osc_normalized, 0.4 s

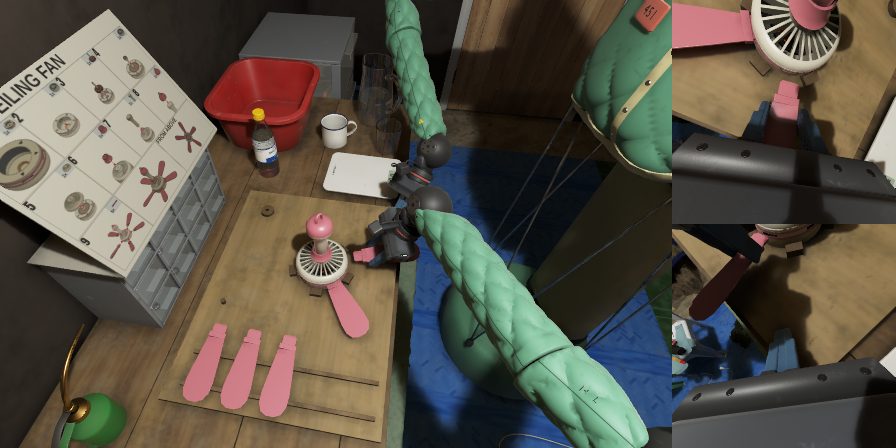R 549 -30 27, 52 48 -70, 68 -73 0, 0. L 621 86 57, 46 -14 -88, 2 -99 17, 40. Camera 745 593 792, -5 -63 -77, -100 9 -1

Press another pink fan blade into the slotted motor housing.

[0.000, -0.003, 0.000, 0.000, 0.000, -0.001, 1.00, 0.062, -0.013, -0.051, -0.003, 0.003, 0.037, 0.98]
